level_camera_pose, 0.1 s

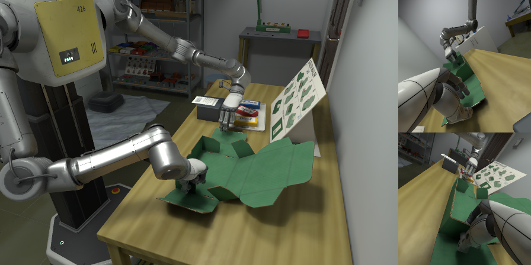R -28 614 641, -1 99 10, 64 -7 77, 0, tips 18 41 122, 20 56 122, 7 49 68, -11 47 60. L 111 600 993, -8 97 -22, 36 24 90, 28, tips 15 -28 134, 26 -73 136, 7 -72 136, -11 -43 71. Base. Camera 1403, 0 54 84, 100 0 0
R493654410499599510564493577000t500500500i500500500m500500500r500500500 L528650498492597478536524590028t500500500i500500500m500500500r500500500 B500500500

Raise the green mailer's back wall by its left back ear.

R493656410499599510564493576000t503527487i504479485m500499501r500499500 L529654497486593467535536586017t501495500i500507500m500506500
